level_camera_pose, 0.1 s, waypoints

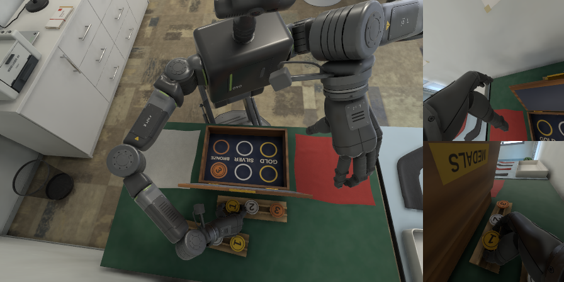R -18 811 127, 7 77 64, 99 0 -12, 36, tips 15 12 124, 15 82 125, 6 43 74, -10 40 66, -22 39 59. L 178 423 162, 0 100 0, -31 0 95, 96, tips 15 12 123, 21 -106 124, 4 -106 125, -13 -107 122, -28 -104 102. Base. Camera 835, -10 89 43, 99 11 0
R496703282507577564599500488036t500500500i500500500m500500500r500500500l500500500 L545606291500600500469500595096t500500500i500500500m500500500r500500500l500500500 B500500500

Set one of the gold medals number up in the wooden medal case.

R495703282507577564599500488012t502520497i502480497m500500497r500501497l501500498
